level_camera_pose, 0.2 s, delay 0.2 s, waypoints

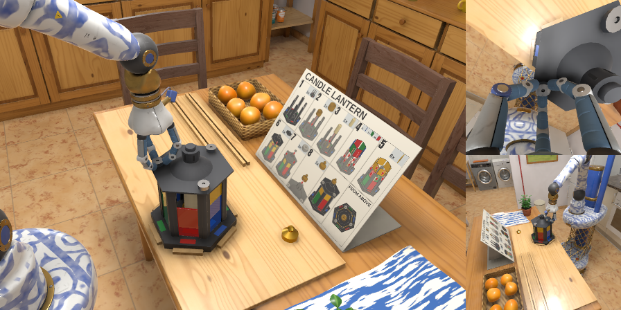R -153 562 703, 6 100 0, 60 -4 -80, 18, tips 0 -17 144, 13 8 145, -17 8 146. Base. Camera 763, 2 61 79, 100 -3 0
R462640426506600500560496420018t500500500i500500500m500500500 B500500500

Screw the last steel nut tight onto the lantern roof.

R462640425506600499476501403003t500505498i493498497m508496497
